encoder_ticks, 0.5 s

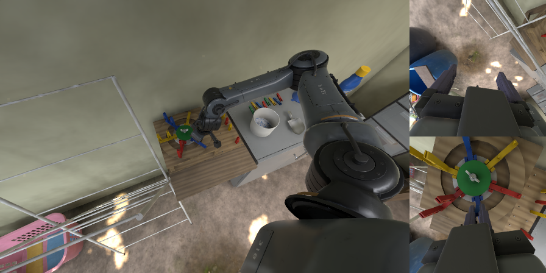R joints 69 69 -92 119 -60 -31 133, 439 -327 161, 35 -1 -94, -2 -100 0, 11. L joints 167 46 -126 128 -82 53 159, 320 250 554, 0 0 -100, 0 -100 0, 94. Torso joints 528. Base. Head -55 62. Camera 197 -53 834, 27 -39 -88, -82 -58 0
2838,2836,1004,3405,1371,1693,3561,11,3950,2569,613,3506,1111,2655,3855,94,528,0,0,2048,1425,2750

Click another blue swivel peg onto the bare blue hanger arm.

2839,2835,1006,3405,1365,1696,3564,0,3950,2569,613,3506,1111,2655,3856,94,528,0,0,2048,1425,2750
